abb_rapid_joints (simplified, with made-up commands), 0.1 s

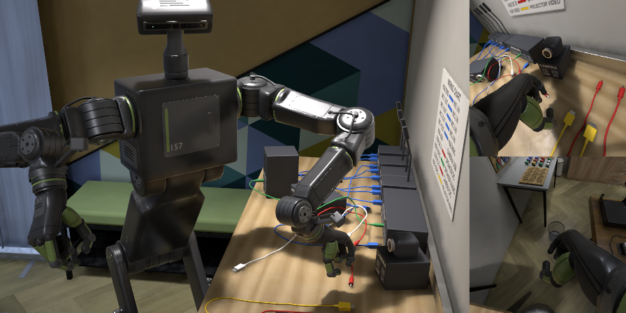R joints 119 95 -107 125 -109 73 -83, 424 -393 288, 28 47 -84, 60 -77 -22, 8, tips 18 31 106, 18 64 108, 6 44 74, -10 40 66, -21 39 60. L joints 84 26 -115 100 -114 104 11, 453 215 73, 31 11 -95, 28 -96 -2, 20, tips 17 -23 106, 17 -71 108, 6 -43 74, -10 -41 66, -21 -39 60. Torso joints 463. Base. Camera 1278 -610 794, -80 50 -35, 53 85 0
T_ROB_R: MoveAbsJ [119.2,95.0,-107.4,124.8,-108.7,72.7,-82.5], v10, fine, tool0;
T_ROB_R: g_MoveTo 8.0;
T_ROB_R: Set_thumb [17.8,30.6,106.3];
T_ROB_R: Set_index [17.6,63.7,108.1];
T_ROB_R: Set_middle [6.3,43.5,74.0];
T_ROB_R: Set_ring [-10.0,40.1,65.7];
T_ROB_R: Set_little [-21.4,39.4,59.5];
T_ROB_L: MoveAbsJ [84.1,25.9,-115.1,99.6,-113.9,103.9,11.4], v10, fine, tool0;
T_ROB_L: g_MoveTo 19.6;
T_ROB_L: Set_thumb [16.8,-22.7,106.2];
T_ROB_L: Set_index [17.0,-71.0,107.8];
T_ROB_L: Set_middle [5.9,-43.5,74.1];
T_ROB_L: Set_ring [-9.8,-40.7,65.7];
T_ROB_L: Set_little [-21.0,-39.3,59.6];
Set_torso [463.3];
Set_base [0.0,0.0,0.0];

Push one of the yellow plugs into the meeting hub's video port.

T_ROB_R: MoveAbsJ [119.2,95.0,-107.4,124.9,-108.8,72.7,-82.3], v10, fine, tool0;
T_ROB_R: g_MoveTo 7.8;
T_ROB_R: Set_thumb [17.7,30.8,106.3];
T_ROB_R: Set_index [17.5,63.4,108.1];
T_ROB_R: Set_middle [6.2,43.7,74.3];
T_ROB_R: Set_ring [-10.2,39.8,65.9];
T_ROB_R: Set_little [-20.7,39.5,58.8];
T_ROB_L: MoveAbsJ [81.6,20.2,-114.7,93.7,-113.5,103.0,12.0], v300, fine, tool0;
T_ROB_L: g_MoveTo 19.3;
T_ROB_L: Set_thumb [16.9,-22.5,106.9];
T_ROB_L: Set_middle [5.9,-43.5,74.0];
T_ROB_L: Set_little [-20.7,-39.3,59.7];
Set_base [-0.1,0.0,0.0];
